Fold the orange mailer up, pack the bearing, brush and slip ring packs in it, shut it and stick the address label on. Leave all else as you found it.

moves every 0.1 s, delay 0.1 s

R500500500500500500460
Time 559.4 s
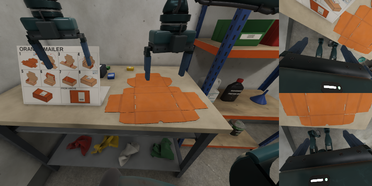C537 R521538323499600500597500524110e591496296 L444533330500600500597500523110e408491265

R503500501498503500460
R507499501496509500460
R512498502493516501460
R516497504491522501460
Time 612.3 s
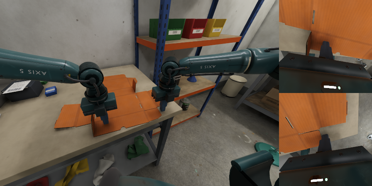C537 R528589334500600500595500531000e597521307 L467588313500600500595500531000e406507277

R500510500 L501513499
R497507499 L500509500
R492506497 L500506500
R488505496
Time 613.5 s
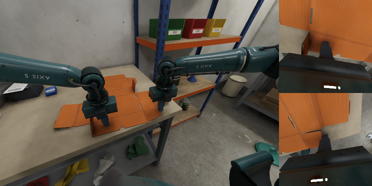C537 R525588333502600500595498530000e594520309 L466591313499600500595501531000e406508278

R483482495
R480484494
R472486492
R463490489
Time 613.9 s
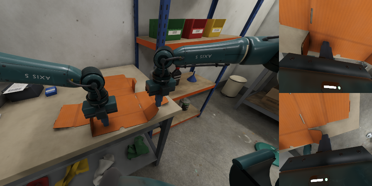C537 R519578332502600500595498530000e589514310 L466591313499600500595501531000e406508278

R458502487
R459516488e465497513
R465525490
R472525491501500501500 L502506500
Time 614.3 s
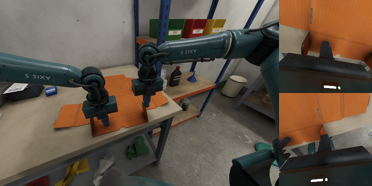C537 R503579327500600499595500531000e575512314 L467591313499600500595501531000e406508278

R485529495
R496529499
R501519501
R502506501
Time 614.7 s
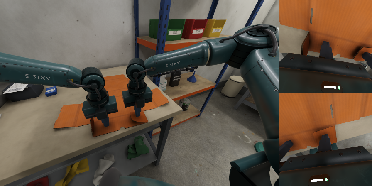C537 R498589325500600500595500530000e571516317 L466591313499600500595501531000e406508278

R507498503
R513490505
R524481508
R531475510e529491487
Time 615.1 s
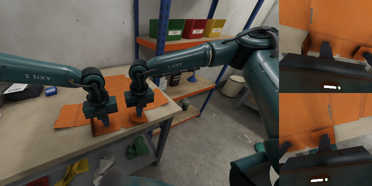C537 R501587326500600500595500531000e577515315 L467591313499600500595501531000e406508278

R530480510e527493487
R523488508
R513495505
hold
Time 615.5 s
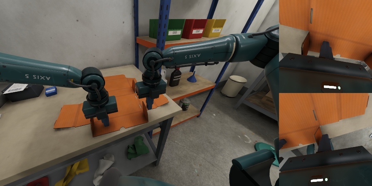C537 R513579329500600500595500531000e586513311 L467591313499600500595501531000e406508278

R500500501
hold
hold
hold
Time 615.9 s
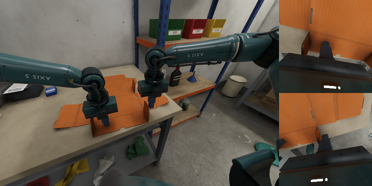C537 R513579330500600500595500531000e586513311 L467591313499600500595501531000e406508278

hold
R500501502
hold
hold
hold
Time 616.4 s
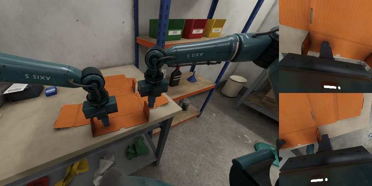C537 R513579330500600500595500531000e586514311 L467591313499600500595501531000e406508278

R500490500 L502497500
R497479502499500500540 L502485500
R482476508500500500540 L501469500
R467481514500500500540 L499458498e497482486
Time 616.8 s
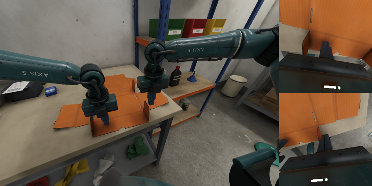C537 R510572331500600500595500530009e583511311 L467585313500600500595500531000e405506276

R456491519500500500540 L496459493497500499500e494483484
R453499522500500500540 L494465485493501497500e490490485
R451507522501500500540 L490480474486500495500
R453514520501500500540 L487494466481500494500
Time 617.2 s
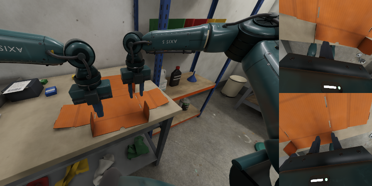C537 R491571339500600500595500530045e563511316 L465570307504599490595500531000e401502270

R464529516501500500535e460515508 L486510465480500494500
R477540511e474518507 L489519471484500495500
R490540506e487518506 L494524483490500497500
R497531502e496513504 L498523493
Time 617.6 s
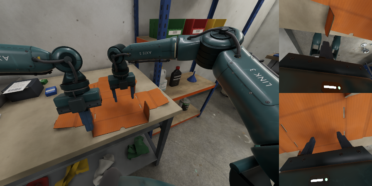C537 R480585344500600500595500530080e551518319 L460577295510594468595500531000e394509269

R500517500 L500514499
R500506499 L500505500
hold
hold
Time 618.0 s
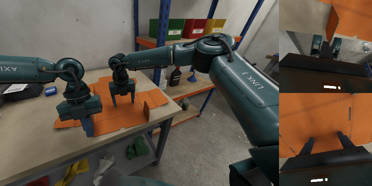C537 R480589344500600500595500530080e550520320 L460580295511594467595500531000e394511270

R500505501
R500510501
R500514500
R501516500
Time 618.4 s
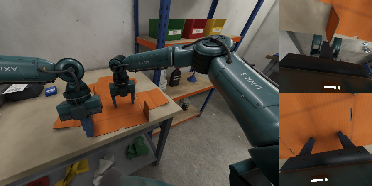C537 R480591344500600500595500530080e550521320 L460580295510594467595500531000e394511270

R501517500
hold
hold
hold
L497500509
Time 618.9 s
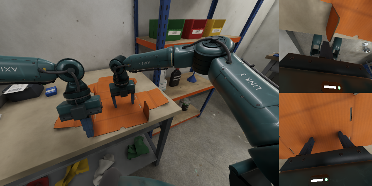C537 R480591345499600501595501530079e550521321 L460580295510594468595500531000e394511271

L494499517
L494497518501500500500
L495493515502500501500
L494491516503500501500
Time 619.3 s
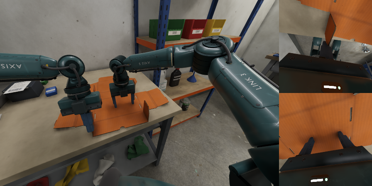C537 R480591345499600501595501530079e550521321 L458578300510594468595500531000e395511272

L493490519504500501500e504492499
L492491523505500502500
L492492525506500502500
L491495526506500502500
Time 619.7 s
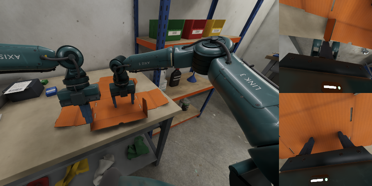C537 R479591345499600501595501530079e550521321 L456574306509596472595500530000e396509272

L491498526506500502500
L491502526505500502500
L492505524505499502500
L492509522504500502500
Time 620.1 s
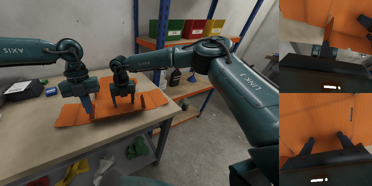C537 R479591345499600501595501530079e550521321 L453572316506598480595500530000e398509273

L492512520504500501500
L493514517503500501500e503503504
L494515514502500501500
L496514509501500501500
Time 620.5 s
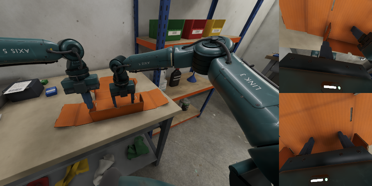C537 R479591345499600501595501530079e550521321 L451574323505599485595499531000e399510274

L498511504500500501500
L501503494498500500500
L503494489
L500482497501500500500
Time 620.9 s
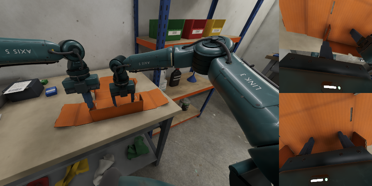C537 R479591345499600501595501530079e550521321 L451573322505599486595500531000e399509274

L495473514506500502500
L489478533510500504500
L485491546513500505500e512495506
L483500552514500505500e512499509
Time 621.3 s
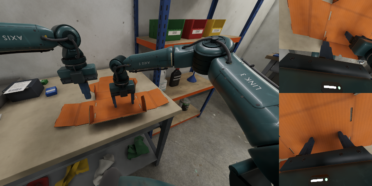C537 R479591345499600501595501530079e550521321 L448565331501600496595500531000e400506273

L483501553514500505500e511503510
L482502553514500505500e511505510
L482502552515500505500
L483503552515500505500
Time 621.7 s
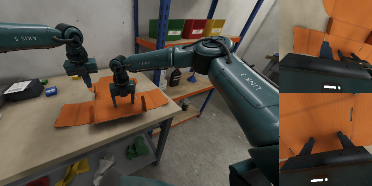C537 R480591345499600501595501530079e550521321 L441565355493598519595500531000e407508279

L484507551515500505500
L486521541513500504500
L490534529510501503500
L494536518507501502500
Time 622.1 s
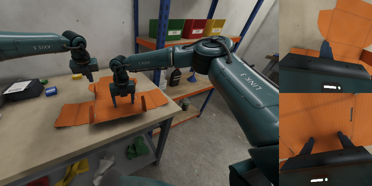C537 R480591345499600501595501530079e550521321 L435572371488592537595500531000e409514283

L498529510504500501500
L499517505502500501500
hold
hold
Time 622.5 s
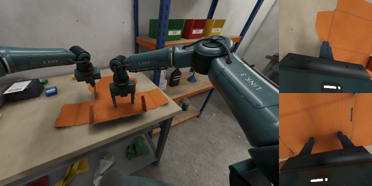C537 R480591345499600501595501530079e550521321 L435580374487591540595500530000e409517285

hold
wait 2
L499502503
L499503503
hold
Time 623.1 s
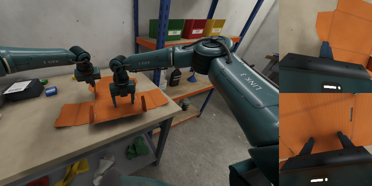C537 R480591345499600501595501530079e550521321 L434580374487591540595500530000e409518285

hold
hold
L506502498500501500500
L511501494500502500500
L510498491e499490495
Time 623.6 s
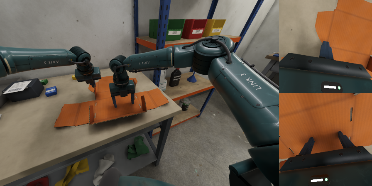C537 R480591345499600501595501530079e550521321 L436580373487590541596500529000e409517284

L507496488
L506495485
L505494483
L506494480
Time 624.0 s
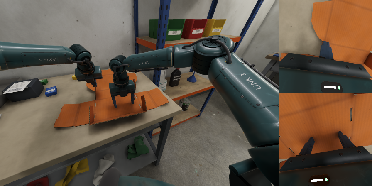C537 R479591345499600501595501530079e550521321 L438576369487590542596500529000e408513282

L507495478
L508498476
L508501476
L507505477
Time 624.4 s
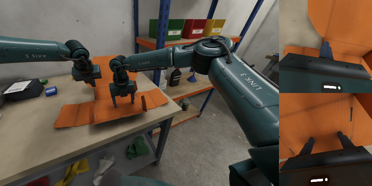C537 R479591345499600501595501530079e550521321 L441571360487590542596500529000e404507277

L506508478
L505511480498500499500
L505513482
L504515485e498497496
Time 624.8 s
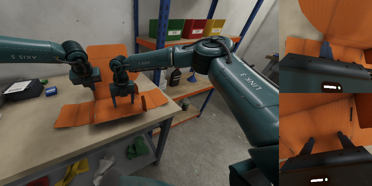C537 R479591345499600501595501530079e550521321 L444572352488590542596500528000e402505273

R502516500 L503515488
R502506500 L501513493
R502493500499501499481
R503474500499503499500 L499509501
